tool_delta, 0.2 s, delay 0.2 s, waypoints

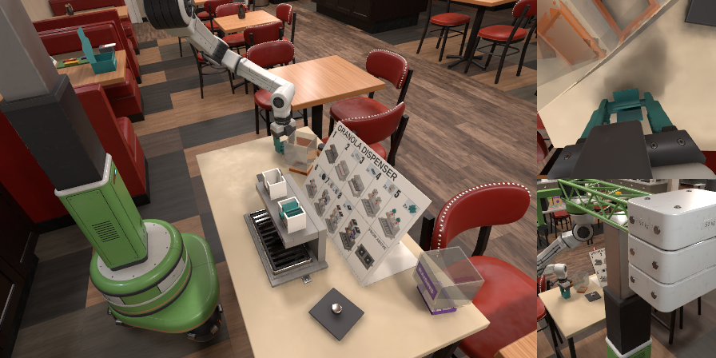R 4 760 1142, 0 100 -1, -84 0 -54, 61. Base. Camera 1549, -6 63 77, 100 9 0

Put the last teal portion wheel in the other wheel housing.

R509506450501499500490 B500500500
